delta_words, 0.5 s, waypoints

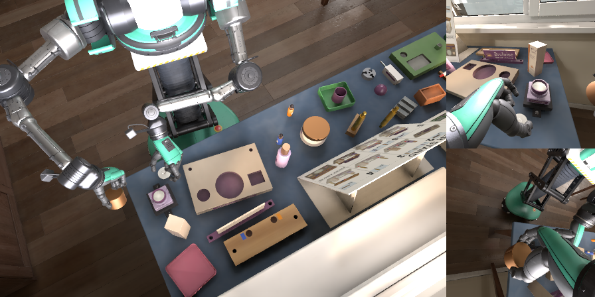R -381 911 258, 7 89 -46, 9 45 89, 51, tips 15 13 124, 24 79 125, 6 80 126, -10 43 56, -22 41 51. L -248 977 345, -31 84 -44, -82 -1 57, 39, tips 16 -7 122, 16 -78 110, 7 -44 74, -10 -40 66, -21 -39 59. Base. Camera 1026, -5 91 41, 100 5 0

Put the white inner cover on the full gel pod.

R close 15t501519497i499491499m500489497r500500500l501499501 L left 5 down 27 away 38 ccw 15 close 22t501485485i501511497m500500500r500500500l500500500 B500500500
